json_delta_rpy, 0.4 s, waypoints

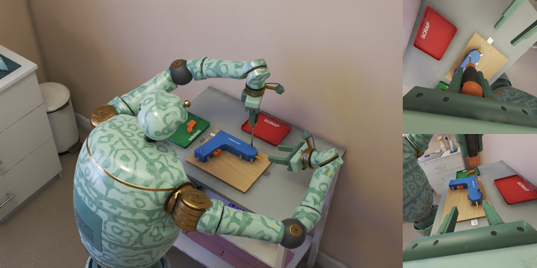R 569 -166 122, -25 88 -40, 96 27 -1, 56. L 567 -34 199, -1 -1 -100, -79 -61 1, 31. Base. Camera -444 -1042 1514, 44 56 -70, 79 -61 0

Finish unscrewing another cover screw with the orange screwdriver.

{"right": {"position": {"x": -0.1, "y": 0.0, "z": 0.4}, "grip": 0.52}, "left": {"position": {"x": 1.4, "y": 0.6, "z": 14.5}, "rotation": {"roll": 0.0, "pitch": -0.4, "yaw": -17.9}, "grip": 0.00}}
